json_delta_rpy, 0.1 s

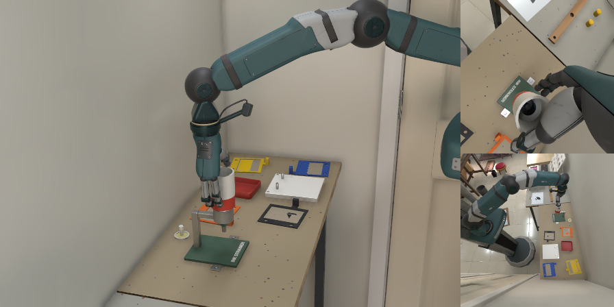R 572 367 191, 12 -59 -80, -17 78 -60, 88, tips 15 -5 124, 24 99 125, 7 98 125. Camera -66 1324 743, 50 -78 -39, -85 -52 -4

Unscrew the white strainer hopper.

{"arm": {"position": {"x": 0.2, "y": -0.3, "z": 0.0}, "rotation": {"roll": -0.1, "pitch": 0.3, "yaw": -12.3}, "grip": 0.91}}
